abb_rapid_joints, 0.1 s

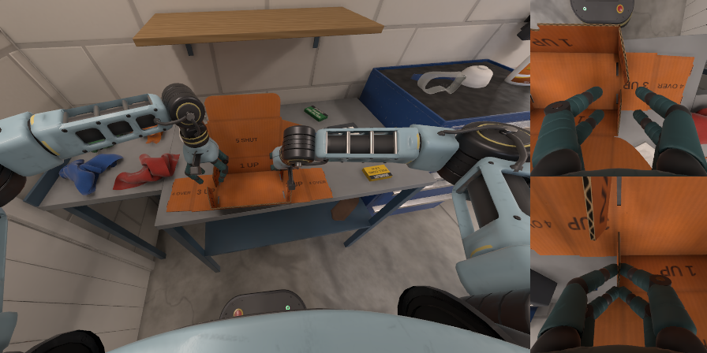R joints 88 41 -97 117 -128 77 173, 516 -106 76, 55 0 -84, 0 100 0, 0, tips 18 -6 130, 19 6 131, -19 5 130, -19 -5 130. L joints 98 37 -97 101 -84 86 153, 470 118 100, 1 -1 -100, 0 100 -1, 42, tips 19 30 131, 19 -29 131, -19 -29 131, -19 29 131. Torso joints 639. Base. Head -6 52. Camera 128 -7 512, 61 -6 -79, -10 -99 0
T_ROB_R: MoveAbsJ [88.4,40.8,-96.8,117.1,-127.9,77.3,172.6], vmax, fine, tool0;
T_ROB_R: g_MoveTo 0.0;
T_ROB_R: Set_thumb [18.4,-5.8,129.7];
T_ROB_R: Set_index [18.6,6.5,130.8];
T_ROB_R: Set_middle [-18.6,4.9,129.9];
T_ROB_R: Set_ring [-18.6,-4.6,130.2];
T_ROB_L: MoveAbsJ [97.9,36.8,-97.0,100.6,-84.5,86.1,153.2], vmax, fine, tool0;
T_ROB_L: g_MoveTo 42.5;
T_ROB_L: Set_thumb [18.7,29.8,131.2];
T_ROB_L: Set_index [18.6,-28.9,131.0];
T_ROB_L: Set_middle [-18.6,-28.9,130.9];
T_ROB_L: Set_ring [-18.6,29.3,131.5];
Set_torso [639.3];
Set_base [0.0,0.0,0.0];
Set_head [-6.0,52.0];

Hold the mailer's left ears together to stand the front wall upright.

T_ROB_R: MoveAbsJ [88.1,40.7,-97.0,116.7,-127.8,77.1,172.4], vmax, fine, tool0;
T_ROB_R: Set_thumb [18.5,16.3,116.1];
T_ROB_R: Set_index [17.6,-28.5,104.8];
T_ROB_R: Set_middle [-18.6,-25.6,106.4];
T_ROB_R: Set_ring [-18.6,26.9,106.4];
T_ROB_L: MoveAbsJ [98.1,38.0,-97.0,101.2,-84.3,86.6,152.6], vmax, fine, tool0;
T_ROB_L: g_MoveTo 43.8;
T_ROB_L: Set_thumb [18.7,30.1,131.2];
T_ROB_L: Set_index [18.6,-30.4,131.3];
T_ROB_L: Set_middle [-18.6,-30.5,131.2];
T_ROB_L: Set_ring [-18.6,30.4,131.6];
